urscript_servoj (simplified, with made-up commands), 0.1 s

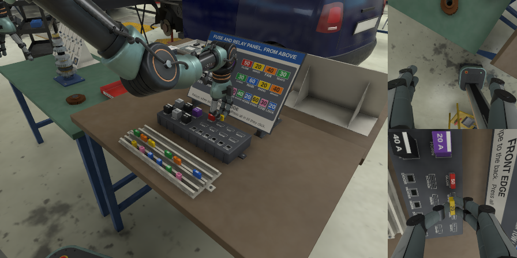R joints 23 30 59 27 -80 11, 529 -503 954, 8 -4 -100, 89 -44 9, 2, tips 0 -11 144, 12 9 146, -12 9 146. L joints 22 21 92 21 -114 91, 515 360 1084, 0 0 -100, 0 -100 0, 126, tips 0 75 145, 12 -74 147, -12 -74 147. Torso joints 931. Base. Camera -226 -625 1442, 78 23 -59, 29 -96 1
right: servoj([0.4050, 0.5274, 1.0301, 0.4680, -1.4045, 0.1932])
right: rq_move(250)
right: set_thumb([0.000, -0.011, 0.144])
right: set_index([0.012, 0.009, 0.146])
right: set_middle([-0.012, 0.009, 0.146])
left: servoj([0.3921, 0.3689, 1.6021, 0.3744, -1.9909, 1.5832])
left: rq_move(0)
left: set_thumb([0.000, 0.075, 0.145])
left: set_index([0.012, -0.074, 0.147])
left: set_middle([-0.012, -0.074, 0.147])
set_torso([0.931])
set_base([0.000, 0.000, 0.0000])

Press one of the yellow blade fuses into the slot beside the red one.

right: servoj([0.4259, 0.5203, 0.9875, 0.4546, -1.3791, 0.1770])
right: rq_move(255)
right: set_thumb([0.000, 0.019, 0.125])
right: set_index([0.012, -0.014, 0.134])
right: set_middle([-0.012, -0.014, 0.134])
left: servoj([0.3903, 0.3701, 1.6054, 0.3764, -1.9922, 1.5847])
set_base([0.000, 0.000, 0.0002])
